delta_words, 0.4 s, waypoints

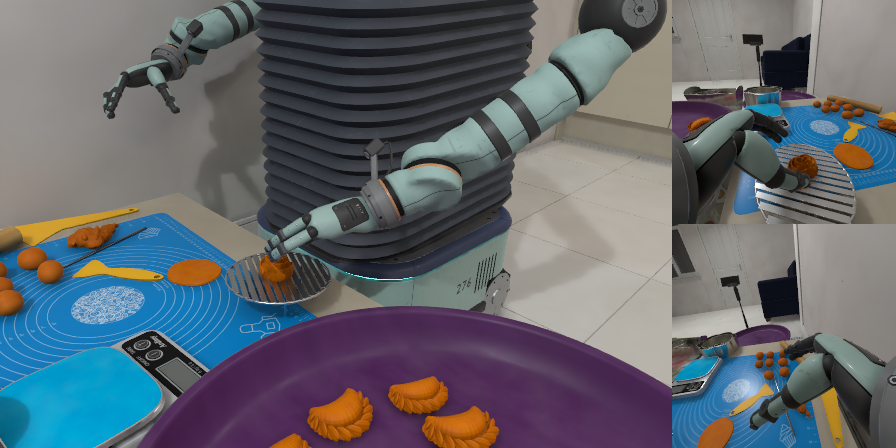R -313 208 890, 27 59 -76, -93 -5 -36, 81, tips 13 -10 103, 18 89 104, 3 90 105. L -50 325 641, -64 68 37, 60 14 79, 57, tips 12 -5 105, 18 -74 105, 3 -75 105. Camera 424, 1 42 91, 100 -3 0

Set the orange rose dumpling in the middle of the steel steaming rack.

R right 0 tipaway 0 L right 24 up 58 near 14 tipleft 1 open 1t500501500i500499500m500499500
